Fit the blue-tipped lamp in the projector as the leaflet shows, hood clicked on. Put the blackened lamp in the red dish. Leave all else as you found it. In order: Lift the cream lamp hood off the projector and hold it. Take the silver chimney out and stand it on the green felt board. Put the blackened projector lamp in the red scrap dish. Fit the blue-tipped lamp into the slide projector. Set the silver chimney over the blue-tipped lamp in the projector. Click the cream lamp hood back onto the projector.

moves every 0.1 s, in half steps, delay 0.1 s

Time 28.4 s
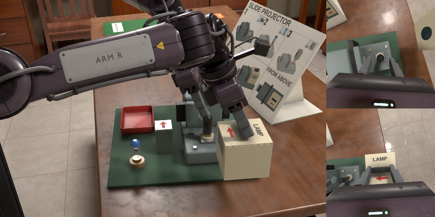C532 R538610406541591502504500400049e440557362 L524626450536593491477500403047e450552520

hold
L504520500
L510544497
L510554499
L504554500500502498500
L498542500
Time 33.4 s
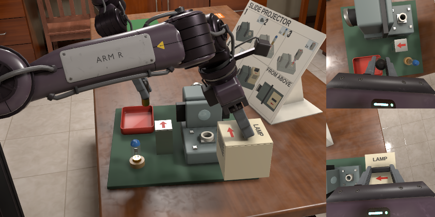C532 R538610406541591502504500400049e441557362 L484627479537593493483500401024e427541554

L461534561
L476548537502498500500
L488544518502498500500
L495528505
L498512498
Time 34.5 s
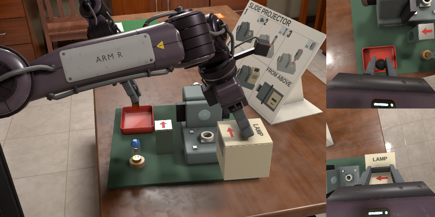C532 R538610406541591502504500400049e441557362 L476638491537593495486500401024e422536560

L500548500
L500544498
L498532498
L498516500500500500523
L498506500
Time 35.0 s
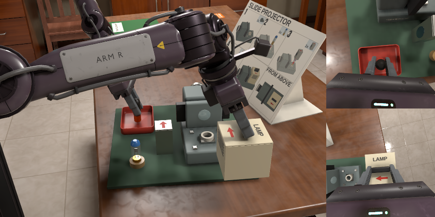C532 R538610406541591502504500400049e441557362 L477650491537593495486500401024e423541555

hold
hold
hold
hold
L498498498
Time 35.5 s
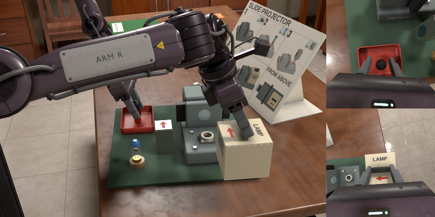C532 R538610406541591502504500400049e441557362 L477651491537593495486500401047e423542555

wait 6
L498500498
hold
hold
hold
L500476500
L500450498
L500426496
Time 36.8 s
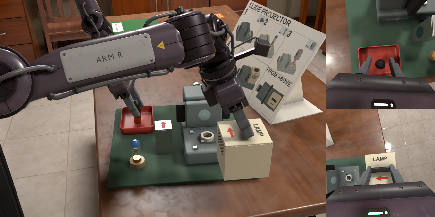C532 R538610406541591502504500400049e441557362 L477647491537593495486500401047e423541555

L499414488
L499434456500504500500
L497464420500508500500
L498484398500508500500e518554450
L498494394500508500500
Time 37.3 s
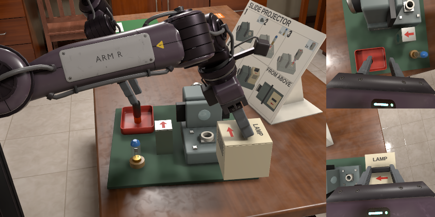C532 R538610406541591502504500400049e441557362 L477632479537593493483500402047e424538557

L498500394500508500500
L498504396500506498500
L497510404500504498500
L496516414500504500500
L497516436
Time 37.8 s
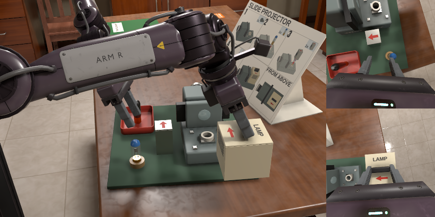C532 R538610406541591502504500400049e441557362 L477633451537593491477500403047e431552539

L497514458
L497508476
L499504488
L498502496
hold
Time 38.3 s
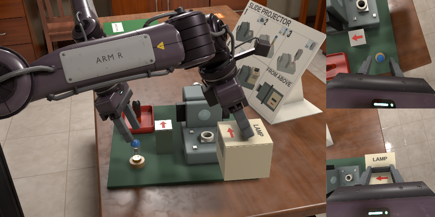C532 R538610406541591502504500400049e441557362 L477636442536593491476500403047e435556530

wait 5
L498500502
hold
hold
hold
L504520500
L510544497
L508556497
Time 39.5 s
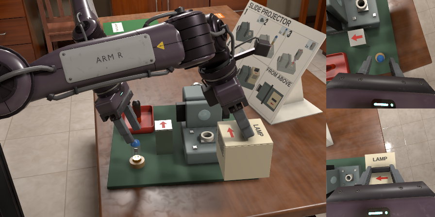C532 R538610406541591502504500400049e441557362 L477638442536593491476500403047e435556529

L504556500
L500544500e498508480
L498528500
L494512501500502500500
hold
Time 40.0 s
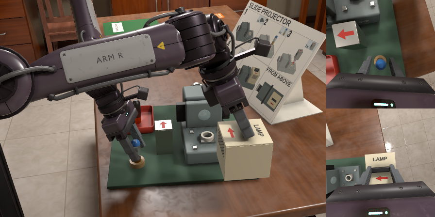C532 R538610406541591502504500400049e441557362 L479651441536593491476500403047e436558523

hold
L500500500500500500497
hold
L498498500
L498498502500500500497
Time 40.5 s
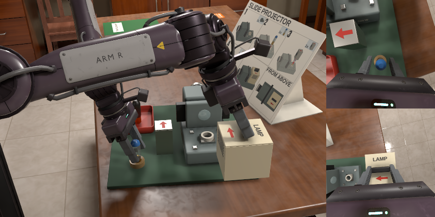C532 R538610406541591502504500400049e441557362 L479652441536593491476500403044e436558523

hold
L496500502500500500497
hold
L498498500500500498497
hold
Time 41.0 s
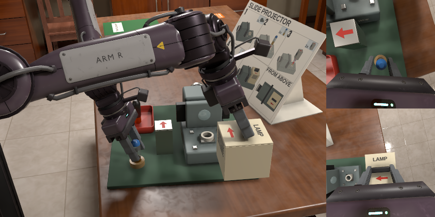C532 R538610406541591502504500400049e441557362 L478652442536593491476500403038e436558523

L498498500500500500497
hold
L498498500500500500497
hold
L498500500500500500497
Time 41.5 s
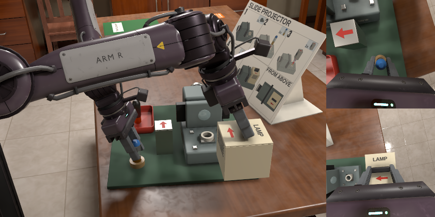C532 R538610406541591502504500400049e441557362 L478652441536593491476500403029e436558523

hold
L498498502500500500497
L498498502
L498500500500500500497
L498500500
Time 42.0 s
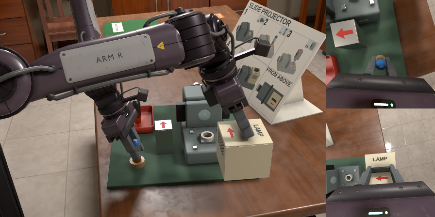C532 R538610406541591502504500400049e441557362 L479652441536593491476500403024e436558523

L498498500500500500497
L498498502500500498497
L498498500500500498497
hold
hold
hold
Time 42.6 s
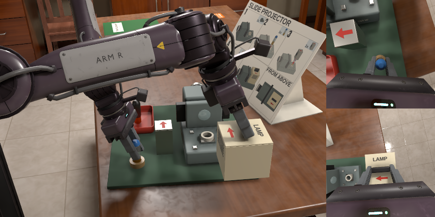C532 R538610406541591502504500400049e441557362 L478652441537593491476500403024e437558523

L498482502
L498462502
L498442502
L500424500
L517414504
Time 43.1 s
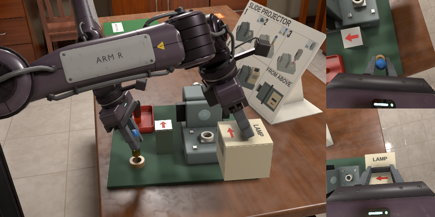C532 R538610406541591502504500400049e441557362 L479642441537593491476500403024e436557526

L537418508
L564442513
L587470518e489514477
L599490519
L599498521
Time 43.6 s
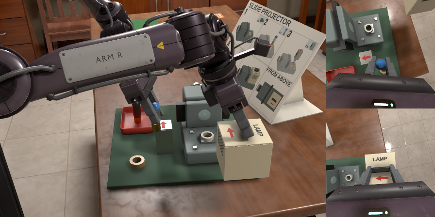C532 R538610406541591502504500400049e441557362 L495627444537593491476500403024e433558527

L599496521
L597498519
L589508518
L574520515
L543528509
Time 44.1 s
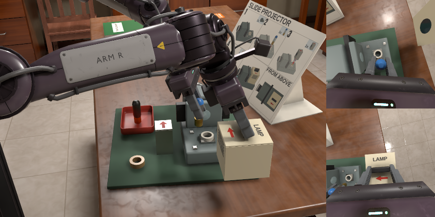C532 R538610406541591502504500400049e441557362 L522629449536593491476500403024e443557519

L515530504
L498524502
L496512502
hold
L498500500
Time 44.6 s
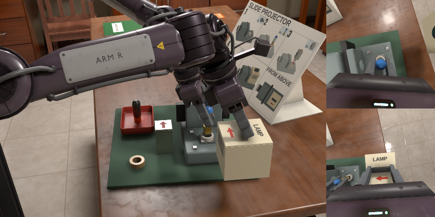C532 R538610406541591502504500400049e440557362 L526635450537593491476500403024e447555516

hold
hold
L496500502
L496504502
L498508500
L498506500
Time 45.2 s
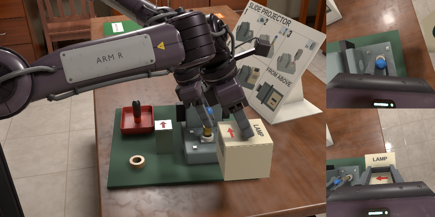C532 R538610406541591502504500400049e440557362 L526636450537593491476500403024e447555516

L498506502
L498506502
hold
hold
hold
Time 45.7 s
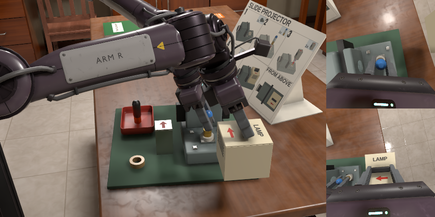C532 R538610406541591502504500400049e440557362 L526638450537593491476500403024e447555515

L498506502e497504490
L498512502e499504488
L498514500
L498512500500498500523
hold
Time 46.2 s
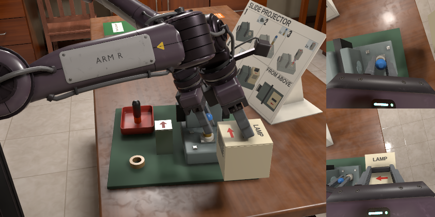C532 R538610406541591502504500400049e440557362 L526641450536593491476500403024e447556513

hold
hold
hold
hold
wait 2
L498478502
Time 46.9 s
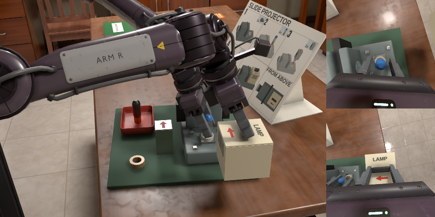C532 R538610406541591502504500400049e440557362 L526641450536593491476500403047e447556513

L498454502
L496432502
L488422503500498500515
L459442509500488500500
L425470517500478498500
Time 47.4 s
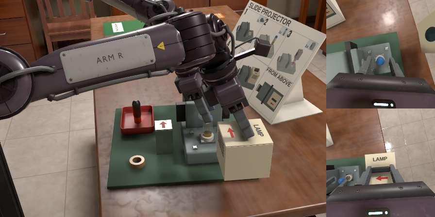C532 R538610406541591502504500400049e440557362 L525628450537593491477500403047e445556517

L408492521500474498500
L406506521500472498500
L414520518500478500500
L429530514500486500500
L451530510500492500500
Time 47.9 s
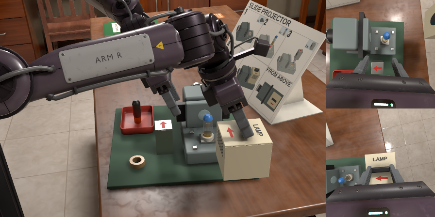C532 R537610406541591502504500400049e440557362 L503626455539592499499500400062e433557529

L470524505e493498507
L482516502
L488510501
hold
L496500502
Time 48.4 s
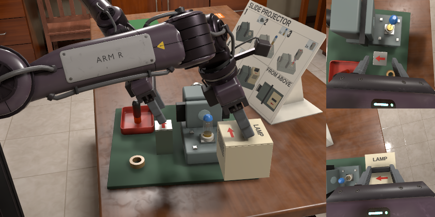C532 R538610406541591502504500400049e441557362 L495632456539592501502500400062e432556532

hold
hold
L506520501
L510544501500498500500
L508554499
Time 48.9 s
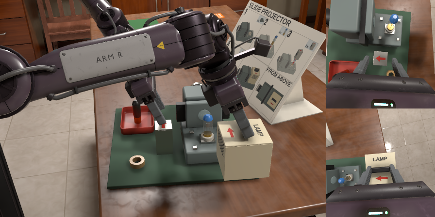C532 R538610406541591502504500400049e441557362 L495634457539592501503500400062e432556532

L502554498
L500542500
L498526500
L496512502
hold
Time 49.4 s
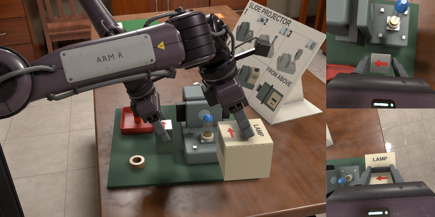C532 R538610406541591502504500400049e441557362 L497646456539592501503500400062e435557527

hold
L498498500500500500495
hold
hold
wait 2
L498498500500500500495
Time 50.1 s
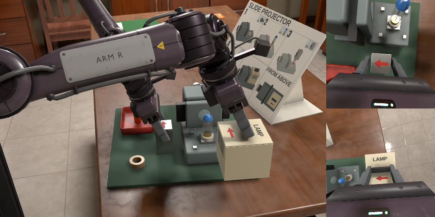C532 R538610406541591502504500400049e441557362 L497647457539592501503500400057e435557527

hold
L498500500500500498495
hold
L498498502500500500495
hold
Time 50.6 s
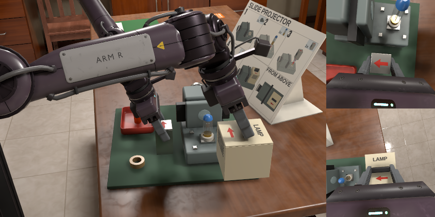C532 R538610406541591502504500400049e441557362 L497647456539592501503500400046e435557527

hold
hold
L498498500500500500495
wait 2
L498474500
L498448500
L498422502
L498404500
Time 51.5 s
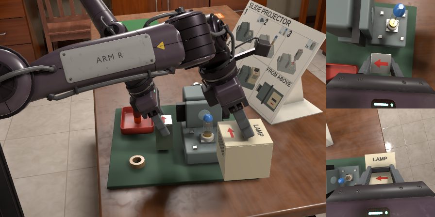C532 R538610406541591502504500400049e441557362 L497641456539592501503500400046e435556529

L506394499e468510500
L518396496e465522478
L543412491
L571434486
L590462481
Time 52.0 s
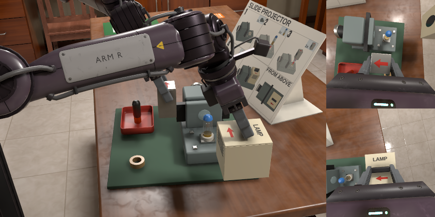C532 R538610406541591502504500400049e441557362 L504613455539592501503500400046e429561523

L596486481
L581502485
L559510489
L530514495
L506514499
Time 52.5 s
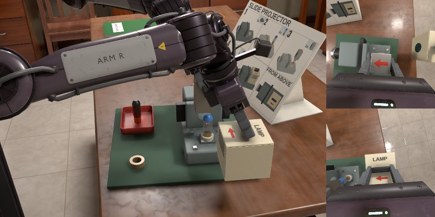C532 R538610406541591502504500400049e441557362 L524612450538592501503500400046e440559513

L496510502
hold
hold
hold
L500514502496500502500
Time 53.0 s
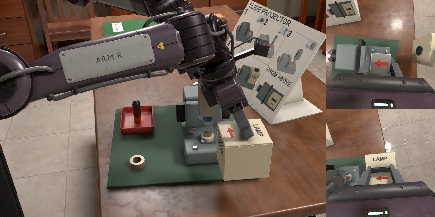C532 R538610406541591502504500400049e440557362 L526614450539592501503500400046e442559513

L500532504493500505500
L500552504493500507500e499502488
L500560504493500507500
L498556502
L498544502
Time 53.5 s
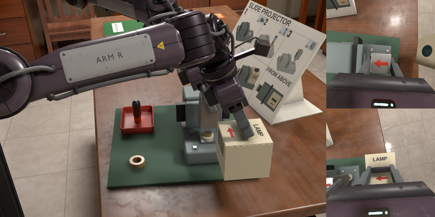C532 R538610406541591502504500400049e440557362 L526625451534594496504495400046e441559511

L498530504
L499518506
L498510504
L498506500
L496502496
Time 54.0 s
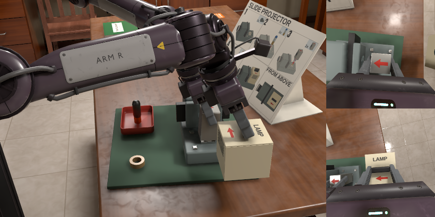C532 R538610406541591502504500400049e440557362 L527633452534594496503494400046e443558511

L494500497
L494502497
L496504498502500498500
L496502498505500493500
L494500499509500491500
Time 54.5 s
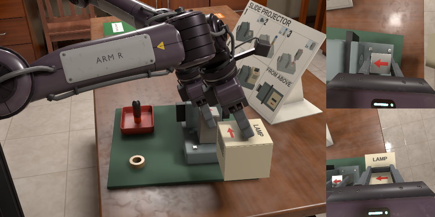C532 R538610406541591502504500400049e440557362 L526635451535594497503495400046e443558511

L494498501507500493500
hold
hold
L498498500
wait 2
L498502500
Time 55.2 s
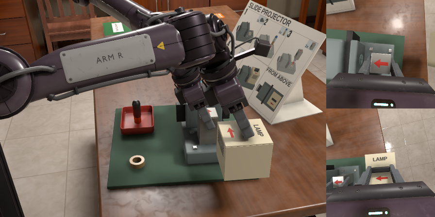C532 R538610406541591502504500400049e440557362 L525635450539592501503500400046e444558512

L498504500500500500517
L498502502
L498500502
hold
hold
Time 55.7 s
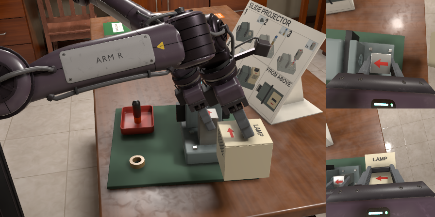C532 R538610406541591502504500400049e440557362 L526636450539592501503500400051e444557511

hold
hold
hold
L496474502
L496448502
L499424506
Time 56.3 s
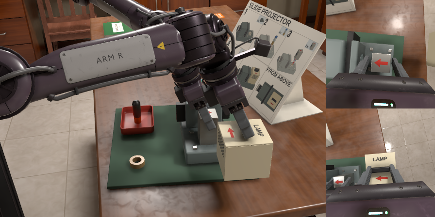C532 R538610406541591502504500400049e440557362 L525632450539592501503500400063e444558512

R496496504 L500412516
R490486521 L505422544502500498500e476508515
R485472544 L509442573
R478462567 L511464597500500498500
R474454586 L512478605500500496500
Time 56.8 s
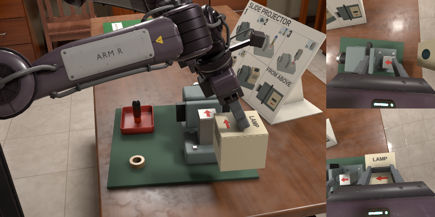C532 R536606412541591502504500400049e441558364 L527613462540592501503500400063e438559517

R471460596 L513484607500498496500
R469470600 L512484605500498496500
R467482600 L514484603502500496500e479496529
R469490596 L514484601502500496500
R473500580 L511486593
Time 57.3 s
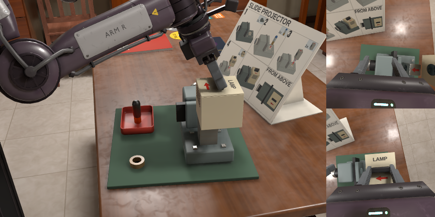C532 R528599439541591501504500400049e444560377 L532609491544590501504500400063e430559528

R479508561 L510486585500500498500
R488512534 L508488566
R495514509 L505492542502500498500
R496510496 L502494518
L498496502
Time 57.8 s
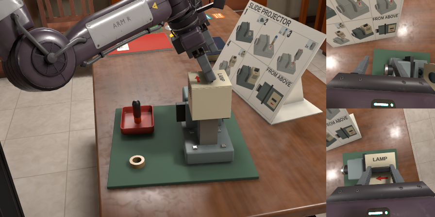C532 R525602451541591501504500400049e448558382 L535606510545589501503500400063e428556534

hold
hold
hold
hold
hold
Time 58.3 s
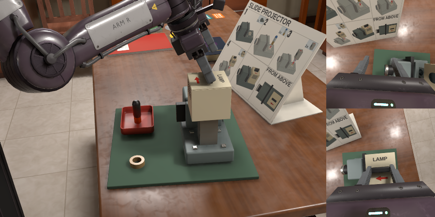C532 R525602450541591502504500400049e448558381 L534606510545589502504500400063e428556535

L498496496
hold
L498498496
hold
hold
R502514500498500502500
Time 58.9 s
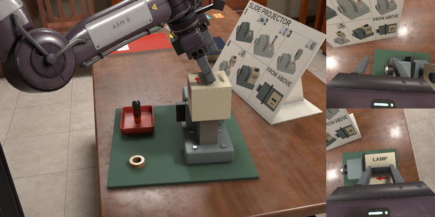C532 R525602450541591502504500400049e448558381 L534606509545589502504500400063e428556534

R504534504495500505500
R505552505495500507500
R503564506495500505500e517490510
R500560500e515492504
R498546498
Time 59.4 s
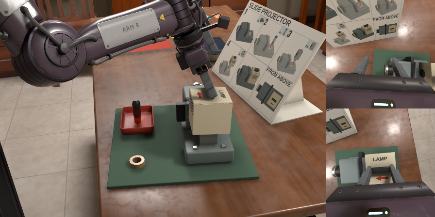C532 R526617452537593497504495400049e453556383 L535606509545589502504500400063e428556535

R498530496
R496518496
R496510498
R498506498
R497502494
